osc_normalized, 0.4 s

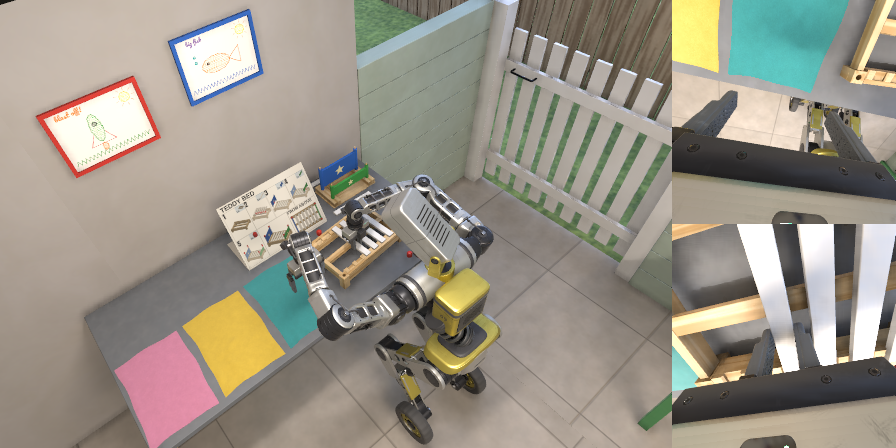R 425 61 78, 0 0 -100, 10 -100 0, 25. L 308 371 248, 0 0 -100, 0 -100 0, 110. Base. Camera -560 806 1606, 55 -37 -75, -62 -78 -7

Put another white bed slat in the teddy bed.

[0.000, 0.000, -0.003, 0.000, 0.000, 0.000, 0.27, 0.000, 0.000, 0.000, 0.000, 0.000, 0.000, -1.00, 0.000, 0.000, 0.000]
